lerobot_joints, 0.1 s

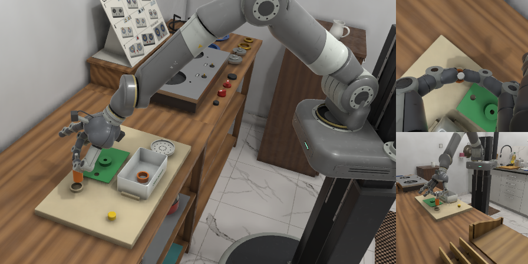R joints -11 48 -11 94 76 12 1, 807 65 131, 58 11 -81, 27 -96 6, 4, tips 0 -18 157, 30 107 170, 0 10 159, -30 103 174. Torso joints 821. Camera 588 956 893, -11 -81 -57, -99 5 12
{"j1.pos": -11.2, "j2.pos": 48.0, "j3.pos": -10.7, "j4.pos": 94.0, "j5.pos": 76.0, "j6.pos": 12.2, "j7.pos": 1.4, "grip.pos": 3, "thumb_x.pos": 0.0, "thumb_y.pos": -17.7, "thumb_z.pos": 157.0, "index_x.pos": 30.3, "index_y.pos": 107.4, "index_z.pos": 170.3, "middle_x.pos": 0.0, "middle_y.pos": 9.6, "middle_z.pos": 159.2, "ring_x.pos": -30.3, "ring_y.pos": 102.8, "ring_z.pos": 173.5, "t1.pos": 820.8}

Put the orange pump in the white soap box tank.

{"j1.pos": -6.9, "j2.pos": 42.6, "j3.pos": -6.9, "j4.pos": 99.9, "j5.pos": 76.9, "j6.pos": 12.9, "j7.pos": -6.4, "grip.pos": 0, "thumb_x.pos": 0.0, "thumb_y.pos": -10.7, "thumb_z.pos": 153.3, "index_x.pos": 30.3, "index_y.pos": 101.4, "index_z.pos": 173.3, "middle_x.pos": 0.0, "middle_y.pos": -2.8, "middle_z.pos": 152.5, "ring_x.pos": -30.3, "ring_y.pos": 107.7, "ring_z.pos": 170.5, "t1.pos": 820.9}
